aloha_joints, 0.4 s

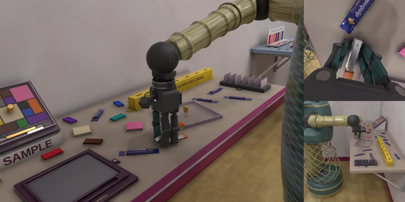R joints 98 5 77 116 -88 -75 18, 458 218 20, -2 0 -100, 100 3 -2, 38. Torso joints 563. Base. Camera -159 508 388, 87 -35 -35, -40 -92 -5
[1.702, 0.088, 1.342, 2.029, -1.533, -1.310, 0.317, 0.34, 0.563, 0.000, 0.000, 0.000]

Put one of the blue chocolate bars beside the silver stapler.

[1.730, 0.090, 1.381, 2.030, -1.489, -1.335, 0.320, 0.34, 0.564, 0.000, 0.000, 0.000]
